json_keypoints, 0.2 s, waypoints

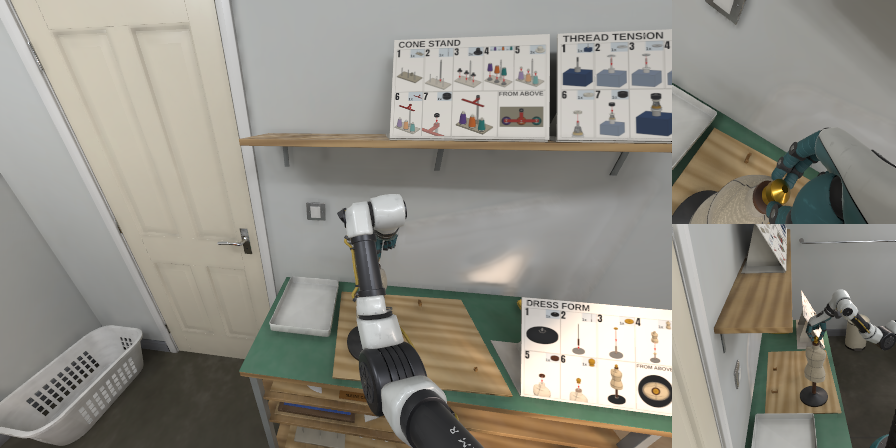R 614 -229 400, 0 1 -100, 93 -37 0, 19, tips 14 30 124, 24 64 125, 6 63 125, -9 40 60, -21 39 55. Base. Camera 83 -18 789, 88 -15 -44, -17 -99 0
{"arm": {"points": [613.6, -230.7, 519.8, 595.9, -221.9, 399.9, 631.7, -236.3, 399.8], "thumb": [14.3, 29.8, 124.3], "index": [23.6, 63.5, 125.3], "middle": [6.5, 63.2, 124.9], "ring": [-9.5, 40.3, 59.9], "little": [-20.9, 39.2, 54.6]}, "base": [0.0, 0.0, 0.000]}

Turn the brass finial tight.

{"arm": {"points": [613.0, -228.4, 520.0, 606.0, -218.7, 400.0, 620.8, -237.3, 399.9], "thumb": [17.3, 40.8, 121.3], "index": [23.3, 58.3, 124.0], "middle": [6.3, 59.1, 123.5], "ring": [-9.4, 41.3, 56.9], "little": [-20.9, 40.2, 52.6]}, "base": [-0.1, -0.1, 0.000]}
